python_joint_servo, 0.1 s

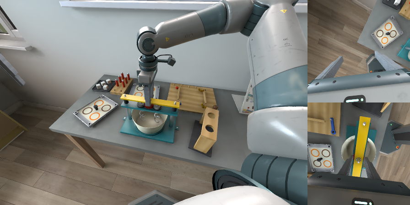R joints 121 37 -114 119 -70 75 19, 511 -162 196, 0 0 -100, -82 57 0, 46. L joints 118 44 -105 72 -72 101 -152, 679 387 312, 0 0 -100, 0 -100 0, 128. Torso joints 638. Base. Head -22 44. Camera 132 -30 566, 66 -27 -70, -37 -93 0
right.servo_j([2.118, 0.638, -1.982, 2.069, -1.219, 1.316, 0.326])
right.gripper.move(0.046)
left.servo_j([2.059, 0.760, -1.830, 1.259, -1.265, 1.756, -2.659])
left.gripper.move(0.128)
torso.move(0.638)
base.move(0.000, 0.000, 0.000)
head.move(-0.384, 0.767)

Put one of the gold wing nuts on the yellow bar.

right.servo_j([2.141, 0.649, -1.959, 2.056, -1.184, 1.352, 0.273])
left.servo_j([2.059, 0.760, -1.830, 1.260, -1.265, 1.756, -2.658])
head.move(-0.381, 0.767)
